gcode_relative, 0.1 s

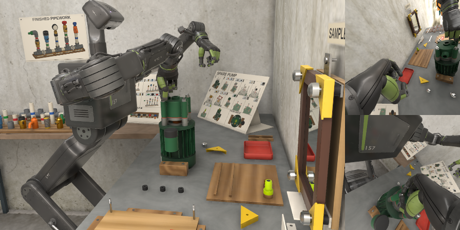R 299 -36 258, 0 0 -100, -50 87 0, 1, tips 18 35 105, 18 59 108, 6 43 68, -9 40 61, -21 39 55. L 371 297 338, 0 -26 -97, -82 55 -15, 8, tips 18 -30 106, 18 -64 108, 6 -44 74, -10 -40 66, -22 -39 60. Base. Camera 723 -1034 487, -36 90 -25, 93 36 -5

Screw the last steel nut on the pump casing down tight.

T1 G91 G1 X0.6 Y-0.4 Z0.1 A0.2 B0.1 C-11.2 S0.1
T2 G91 G1 X0.0 Y0.0 Z0.0 A0.0 B0.0 C0.0 S8.7
